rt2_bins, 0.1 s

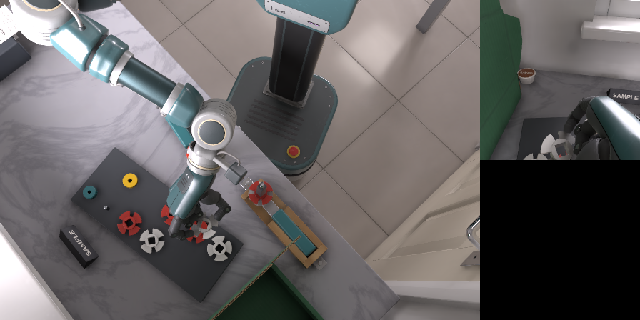R 550 16 106, 30 46 -84, 83 -56 -1, 29, tips 16 17 107, 16 78 108, 6 44 64, -10 41 57, -22 41 51. Camera 609 119 981, -23 -11 -97, -40 92 -1

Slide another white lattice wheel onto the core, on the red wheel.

0 112 134 135 127 128 114 217 128 128 128 128 128 128 128 129 128 128 128 128 128 129 128
